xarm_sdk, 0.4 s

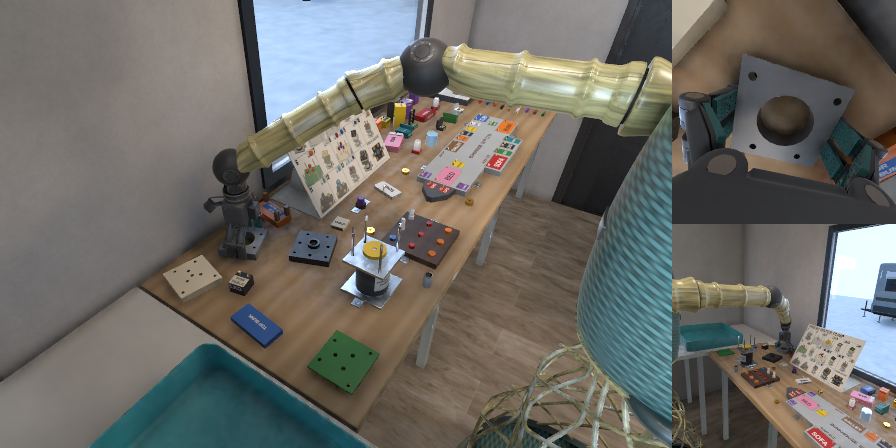R 933 59 11, 0 0 -100, 34 -94 0, 104. Base. Camera 283 644 744, 41 -66 -63, -85 -53 0
arm.set_servo_cartesian([933.5, 59.5, 11.3, 179.9, 0.1, 20.1])
arm.set_gripper_position(786)
base.move(0.0, 0.0, 0.0)

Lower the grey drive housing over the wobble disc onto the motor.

arm.set_servo_cartesian([929.5, 58.8, 60.4, 179.9, 0.1, 23.6])
arm.set_gripper_position(682)
